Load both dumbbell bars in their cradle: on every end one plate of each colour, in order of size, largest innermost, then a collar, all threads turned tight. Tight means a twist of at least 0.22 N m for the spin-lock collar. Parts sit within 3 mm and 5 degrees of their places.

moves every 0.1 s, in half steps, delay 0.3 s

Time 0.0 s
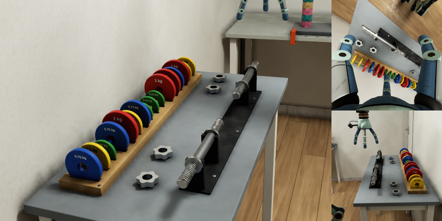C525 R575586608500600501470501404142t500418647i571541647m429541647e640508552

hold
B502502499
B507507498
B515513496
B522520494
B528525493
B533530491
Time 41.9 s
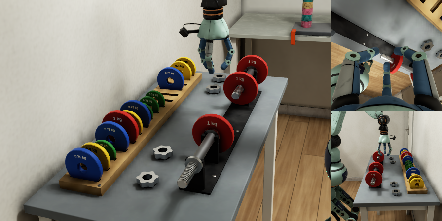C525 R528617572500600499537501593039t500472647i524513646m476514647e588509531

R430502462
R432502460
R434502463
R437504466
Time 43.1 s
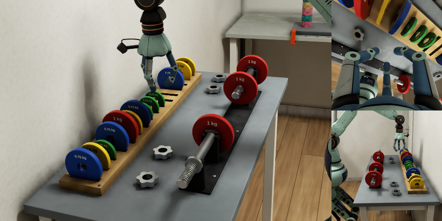C525 R484619548500600500537500593039t500472647i524513646m476514647e562526528

R438512468
R441512468
R450514471
R460516475
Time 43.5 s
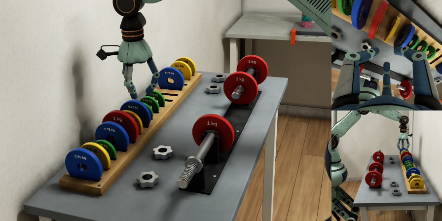C525 R471621540500600500537500593039t500472647i524513646m476514647e552536525

R476512487
hold
hold
hold
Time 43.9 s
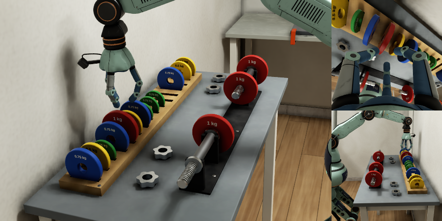C525 R461624534500600500537500593039t500472647i524513646m476514647e545545523

R500520500
R499540501t500505500i496498500m504498500
R499546501
R500540500t500505500m504498500
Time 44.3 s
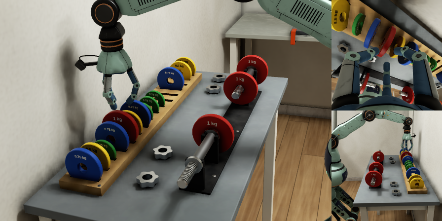C525 R460625534500600500537500593039t500472647i524513646m476514647e545545523

R500526500t500505500i496498500m504497500
Rt500505500m504497500
Rt500500499i496498500m504497500
Rt500498500i496498500m504498500
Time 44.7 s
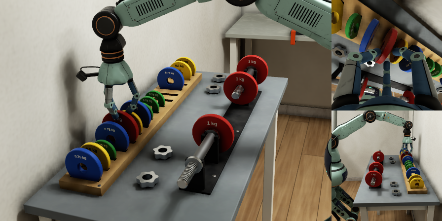C525 R460634534500600500537500593030t500477647i520511646m480512647e543548524

Ri496498500m505498500
Ri496498500m505498500
Ri496498500m505497500
Ri496498501m505497500
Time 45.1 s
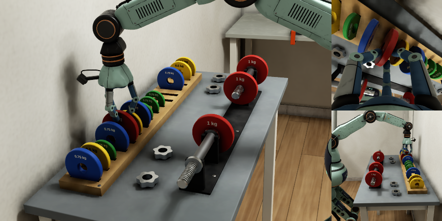C525 R460634534500600500537500593023t500477647i516509646m485509647e543548524

Ri496498500m505497499
Ri495497500m503498500
Ri495497500m500499500
Ri495497500
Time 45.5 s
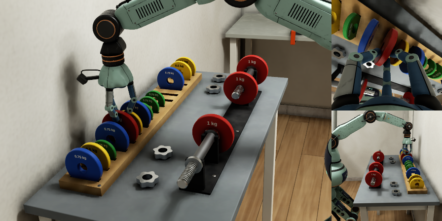C525 R460634534500600500537500593016t500477647i511507647m490506647e543548524

Rt500502499i498498499m502498499
Rt500513494i486491490m515490490
Rt500524488i475484478m527484478
Rt500531482i469480468m532480469
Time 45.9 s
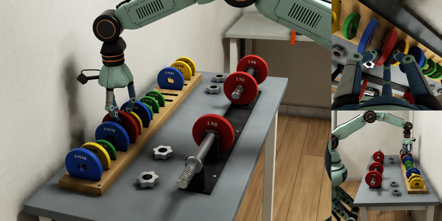C525 R460634534500600500537500593012t500477647i507505648m491506647e543548524

R500494500t500529483i469481469m531481470
R500468500
R503440497
R520418481
